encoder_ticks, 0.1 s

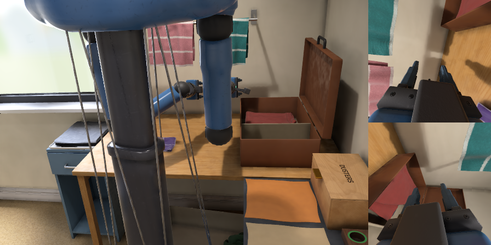R joints -14 -5 113 -34 -39 -62, 606 -169 1057, 96 -13 -26, 26 5 96, 55. L joints -34 -3 111 -43 -47 -43, 569 22 1045, 95 -4 -30, -30 -7 -95, 55. Torso joints 749. Base. Camera -895 -507 1516, 85 37 -38, 37 -93 -8
1893,1996,3335,1664,1600,1344,55,1664,2016,3309,1559,1515,1563,55,749,0,0,2048

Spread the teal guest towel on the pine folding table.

1879,2003,3297,1542,1672,1478,55,1660,2017,3274,1435,1586,1648,55,749,0,0,2048
